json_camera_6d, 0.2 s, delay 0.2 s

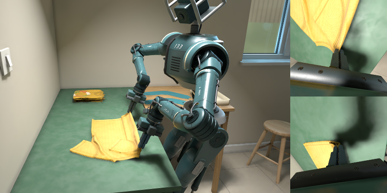R -91 87 1450, -39 89 24, 90 32 28, 4. L -16 219 1083, -41 88 23, 89 33 30, 3. Base. Camera 616, 3 -94 -33
{"right": {"position": [-0.091, 0.087, 1.450], "rotation": [-0.175, -0.329, 0.928, 0.903, 0.322, 0.284], "gripper": 0.004}, "left": {"position": [-0.016, 0.219, 1.083], "rotation": [-0.188, -0.331, 0.925, 0.895, 0.331, 0.301], "gripper": 0.003}, "base": [0.000, 0.000, 0.000]}

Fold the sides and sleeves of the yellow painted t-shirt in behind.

{"right": {"position": [-0.071, 0.112, 1.462], "rotation": [-0.176, -0.328, 0.928, 0.903, 0.322, 0.285], "gripper": 0.001}, "left": {"position": [0.002, 0.244, 1.095], "rotation": [-0.188, -0.331, 0.925, 0.896, 0.329, 0.300], "gripper": 0.002}, "base": [0.000, 0.000, 0.000]}
